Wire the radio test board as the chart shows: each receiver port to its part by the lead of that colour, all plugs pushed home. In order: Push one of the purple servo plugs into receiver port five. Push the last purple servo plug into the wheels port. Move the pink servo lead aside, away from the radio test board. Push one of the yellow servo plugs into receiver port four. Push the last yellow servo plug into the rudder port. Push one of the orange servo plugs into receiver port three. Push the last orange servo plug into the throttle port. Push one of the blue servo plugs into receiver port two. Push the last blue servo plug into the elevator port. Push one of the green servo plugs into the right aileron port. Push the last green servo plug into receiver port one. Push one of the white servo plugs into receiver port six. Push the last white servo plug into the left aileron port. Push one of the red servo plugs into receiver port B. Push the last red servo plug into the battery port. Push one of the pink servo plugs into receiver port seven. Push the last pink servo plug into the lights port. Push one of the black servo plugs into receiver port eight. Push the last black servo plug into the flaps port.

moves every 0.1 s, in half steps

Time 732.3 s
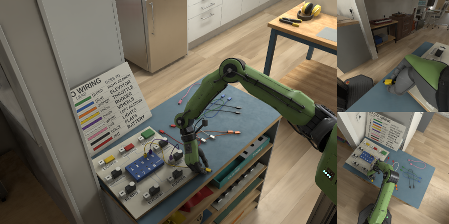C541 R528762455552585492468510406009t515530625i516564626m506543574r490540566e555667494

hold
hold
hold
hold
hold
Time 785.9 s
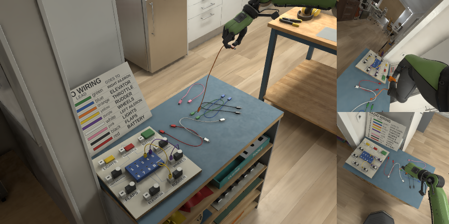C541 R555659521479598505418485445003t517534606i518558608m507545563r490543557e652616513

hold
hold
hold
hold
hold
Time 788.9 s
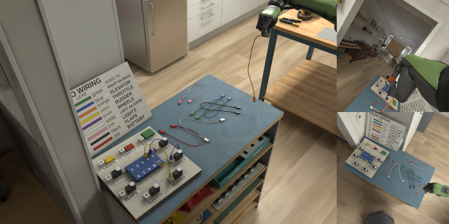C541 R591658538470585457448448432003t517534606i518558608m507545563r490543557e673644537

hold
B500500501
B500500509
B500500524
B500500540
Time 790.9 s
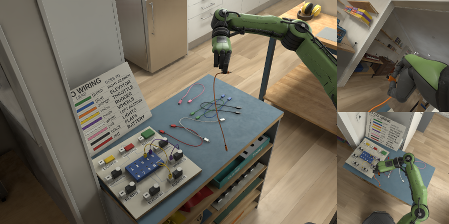C541 R543658475495585448489448415003t517534606i518558608m507545563r490543557e614644515

hold
hold
hold
hold
hold
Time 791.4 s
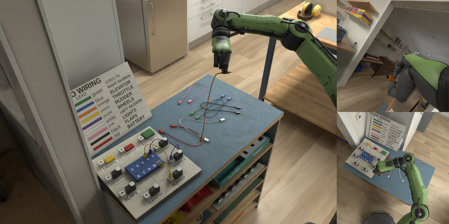C541 R543658475495585448489448415003t517534606i518558608m507545563r490543557e614644515

hold
Rt501504499i501495497
R503504504497500496500
R511522512491498485500
R518540521485498474500
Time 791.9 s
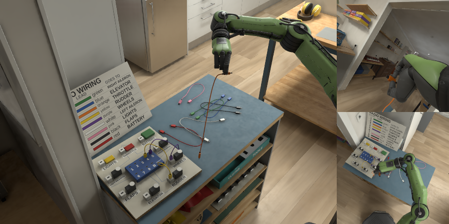C541 R544661476501583445486445417003t518534607i518558608m507545563r490543557e613647516

R521552526483496467500
R522556528487494464500
R523560526493492463500
R525568524497490464500
R525574526499490464500
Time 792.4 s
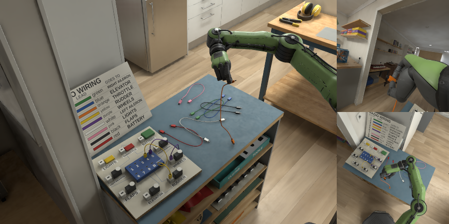C541 R552676482529573438473445421003t518534607i518558608m507545563r490543557e611660519

R526580528501492463500
R526584530503494463500
R526588530505496462500
R528592531505500464500
R531596533507502464500
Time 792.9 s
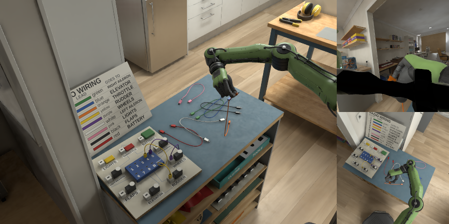C541 R559699490553560441459458419003t518534607i518558608m507545563r490543557e609670519

R531598535510506467500
R532596537510508469500
R534594538511510473500
R536594540514512477500
R537590544515514481500
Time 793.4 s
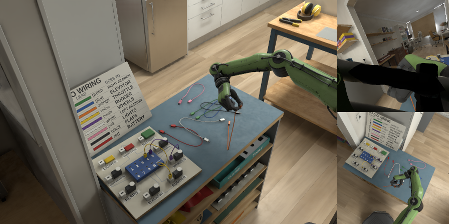C541 R568723500562551441443477421003t518534607i518558608m507545563r490543557e609679521

R541590545515516485500
R542586549518516488500
R545580552519516492500
R549578554520516498500
R542570547521512502500
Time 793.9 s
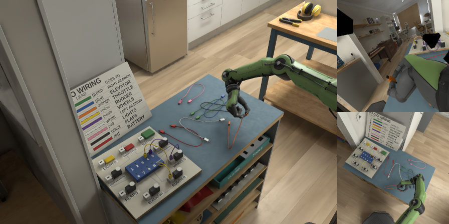C541 R580744513557555439430493428003t518534607i518558608m507545563r490543557e615686523

R514550520519500513500
R479532486516488519500
R446512453513478524500
R430500432513476526500
R422494422513476526500
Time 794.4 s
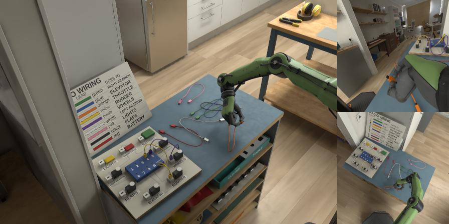C541 R573751508553570453440492420003t518534607i518558608m507545563r490543557e610681521

R423492419516480528500
R424496421518484529500
R424498423518490529500
R427506427516498531500
R430510432515506534500
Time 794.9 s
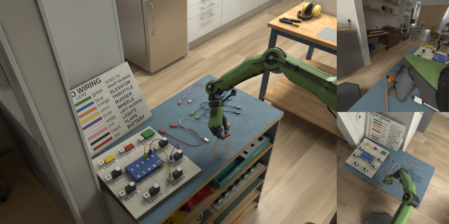C541 R551751487536589472453492412003t518534607i518558608m507545563r490543557e600670513

R438514441511514535500
R445514449506520533500
R453514456502522532500
R457512459500524531500
R460510463499526529500
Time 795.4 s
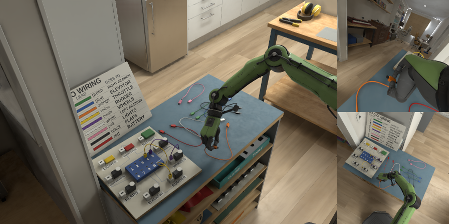C541 R537755475506596474442482421003t518534607i518558608m507545563r490543557e602669515

R463506466499528529500
R468504472499530527500
R473504475499532525500
R478504480498534523500
R480504483496534521500
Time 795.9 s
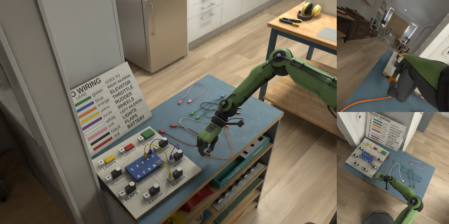C541 R529756469481595476429469436003t518534607i518558608m507545563r490543557e609677520

R485502485496534519500
R487502486497534517500
R490500490497534515500
R493498493494536513500
R493498495494536511500
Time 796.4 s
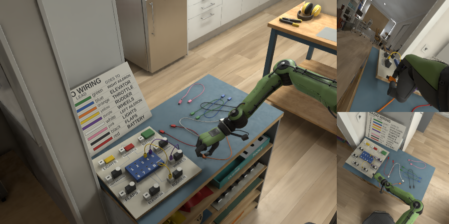C541 R525756466459590482418456464003t518534607i518557608m507545563r490543557e617692523

R495498497494532509500
R497502496497520505500
hold
hold
hold
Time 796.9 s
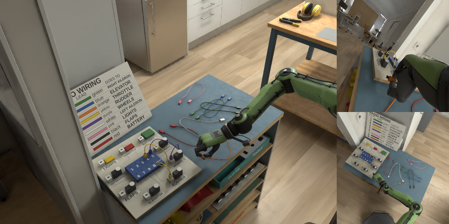C541 R524756466455588486416452475003t518534607i518557608m507545563r490543557e621702523

hold
R494496503496514503500
R489494506493528503500
R490496502491536504500
R494498499490538502500
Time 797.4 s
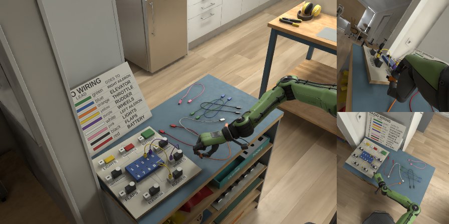C541 R522755467451587490413450494003t518534607i518557608m507545563r490543557e623710520

R498500492489536498500
R500500488489536496500
R499500486489536494500
R495500487490534490500
R490500492491534487500
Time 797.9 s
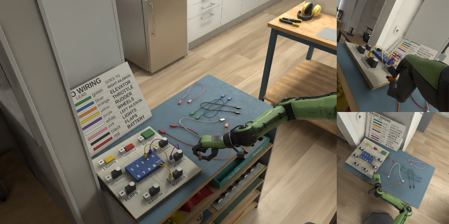C541 R522755464454588496413456523003t518534607i518557608m507545563r490543557e624731508

R487502494493534485500
R488502490492532481500
R491502485491528477500
R490502490493528475500
R489502498495526474500
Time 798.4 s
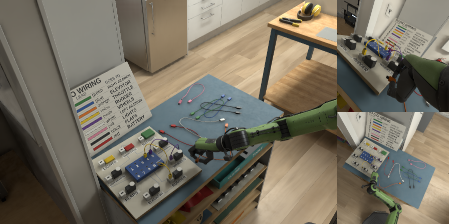C541 R520757462472596500417476551003t518533607i518557608m507545563r490543557e614742489

R490502500497524472500
R493500497496522468500
R497496486495518466500
R502494481494514469500
R503494485496508480500
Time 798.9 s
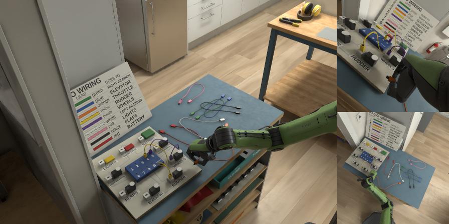C541 R520756459499600498424501565003t518533607i518557608m507545563r490543557e601741474

R503496495498504492500
hold
hold
R498510500500500498500
R496520501501498496500
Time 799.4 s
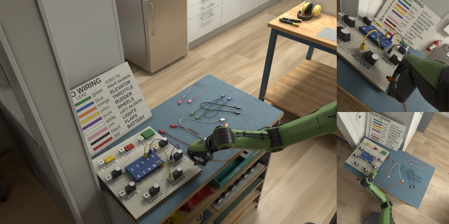C541 R520758459501600497424503565003t518533607i518557608m507545563r490543557e600740472

R498524500501498496500
R498522502
R500518502500500498500
R500514500t500505498
hold
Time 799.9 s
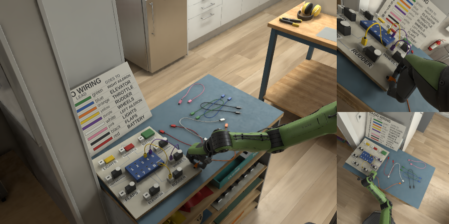C541 R520762459504600497424505564003t518534607i518558608m507545563r490543557e600741472

hold
R500500500
hold
Rt500503498i501497498
Rt500501499i500499499
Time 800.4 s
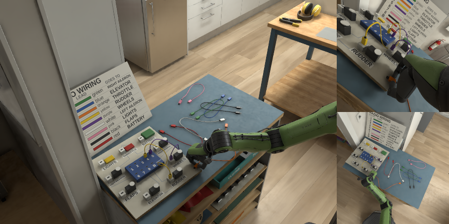C541 R520762459504600497424505564003t518534606i519558608m507545563r490543557e600741472

Rt500499500i500501500
Rt500497501i500502500
Rt500495502i500503500
Rt500495502i499504500
Rt500498499i499505500m500499505r500498504
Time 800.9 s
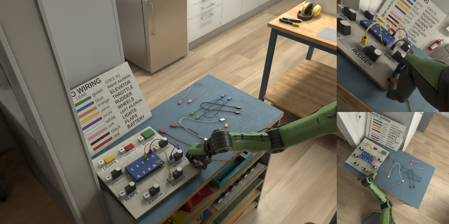C541 R520762459504600497424505564010t517528608i518562608m507544563r490543557e600741472

Rm500500506r500499505
Rm500500506r500499505
Rm500500506r500499505
Rr500499504
R500494500m499500504r500499503
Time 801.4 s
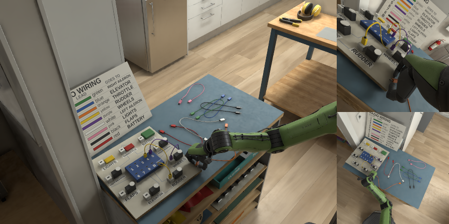C541 R520762459504600497424505564011t518529606i517565608m507544573r490540565e600741472

R500486500
R502474502502500500500
R503468504
R505460507504502499500
R506458509
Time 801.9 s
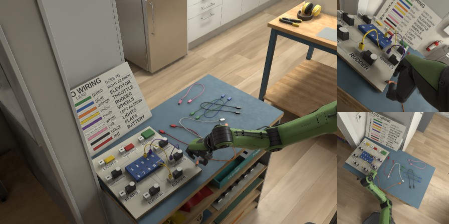C541 R520755460504600499424503565011t518529606i518565608m506544574r490540566e598739472

R505472507
hold
R500498500500500500500
hold
hold
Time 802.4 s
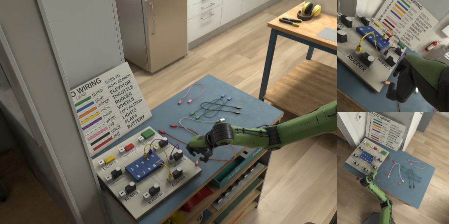C541 R521752461504600500424503565011t518529606i518565608m506544574r490540566e597738473

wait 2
Rt500500501i500501502
Rt500493509i498509511
Rt501482517i497524517
Rt500470516i497532513
Rt500470508i500526504
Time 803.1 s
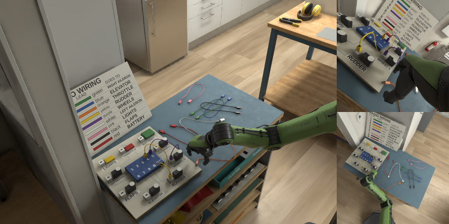C541 R521752461504600500424503565049t518505624i514595626m506544574r490540566e597738473

Rt498478501i501513500
Rt497489499i501507499
Rt497494498i500504499
Rt499498499
hold
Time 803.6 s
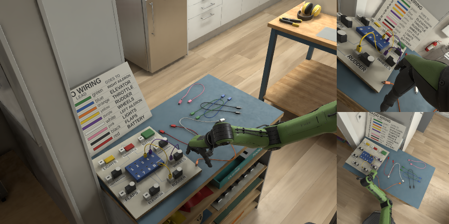C541 R521752461504600500424503565071t515488623i515603625m506544574r490540566e597738473

R503494507501500506500t500511502i500493501
R510482518503502518500t500516502i500488501
R516478528505502527500t500514501i500489500
R518486527506498533500
R515496526505492536500i500493499
